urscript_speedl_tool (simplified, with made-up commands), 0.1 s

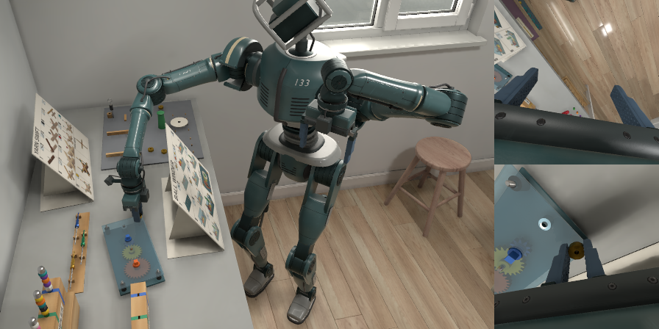R -349 1097 1078, 0 100 0, 8 0 100, 21. L 208 684 911, 0 100 0, 85 0 -53, 110. Base. Camera 1932, 1 63 78, 100 -2 0

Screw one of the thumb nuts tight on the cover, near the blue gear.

right: speedl(in_tool([0.000, 0.000, 0.000, 0.00, -0.03, 2.08]), a=5)
right: rq_move(255)
left: speedl(in_tool([0.000, 0.000, 0.000, 0.00, 0.00, 0.00]), a=5)
left: rq_move(0)
set_base([0.000, 0.000, 0.00])
